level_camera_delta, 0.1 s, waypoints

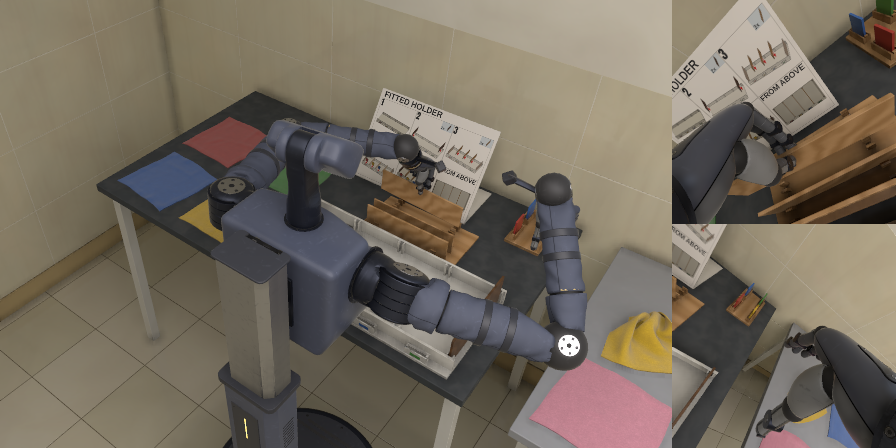R 511 1017 1148, 0 100 0, 59 0 81, 96, tips 15 -12 123, 21 106 124, 4 106 125, -13 107 122, -28 104 102. L 280 1185 1515, 0 100 0, -60 0 -80, 0, tips 15 -37 124, 24 -52 126, 7 -53 125, -10 -42 56, -22 -42 51. Base. Camera 1336, 2 66 75, 100 -2 0

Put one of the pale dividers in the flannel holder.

R500500500 L500500498500500500499t503476489i496513495m499510494r501501500l501500501 B500500500
